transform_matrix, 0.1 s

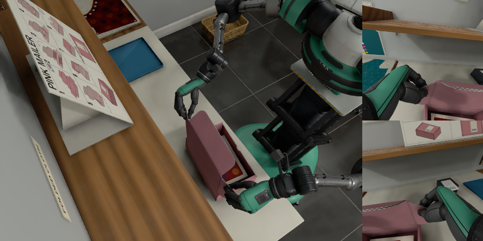R 571 -149 999, 36 58 -73, 87 -49 4, 0, tips 15 41 124, 20 54 125, 4 54 125, -12 54 122, -28 51 109. L 609 142 1001, 20 -65 -73, -97 -24 -5, 0, tips 15 -39 124, 21 -51 125, 5 -51 125, -13 -51 122, -27 -49 109. Base. Camera 893 297 1884, -28 -43 -86, -84 54 1
right matrix: 0.332 0.871 0.363 0.571 0.653 -0.489 0.578 -0.149 0.681 0.045 -0.731 0.999; gripper: 0.000; thumb: 0.015 0.041 0.124; index: 0.020 0.054 0.125; middle: 0.004 0.054 0.125; ring: -0.012 0.054 0.122; little: -0.028 0.051 0.109
left matrix: 0.148 -0.969 0.198 0.609 -0.720 -0.243 -0.650 0.142 0.678 -0.046 -0.734 1.001; gripper: 0.000; thumb: 0.015 -0.039 0.124; index: 0.021 -0.051 0.125; middle: 0.005 -0.051 0.125; ring: -0.013 -0.051 0.122; little: -0.027 -0.049 0.109
base: 0.000 0.000 0.000

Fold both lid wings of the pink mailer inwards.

right matrix: 0.442 0.767 0.465 0.566 0.573 -0.640 0.511 -0.144 0.690 0.040 -0.723 0.998; thumb: 0.017 0.062 0.115; index: 0.020 0.042 0.120; middle: 0.004 0.050 0.123; ring: -0.012 0.048 0.120
left matrix: 0.272 -0.912 0.306 0.602 -0.675 -0.408 -0.615 0.139 0.686 -0.039 -0.727 1.000; thumb: 0.017 -0.059 0.116; index: 0.020 -0.041 0.120; middle: 0.005 -0.045 0.122; ring: -0.012 -0.046 0.120
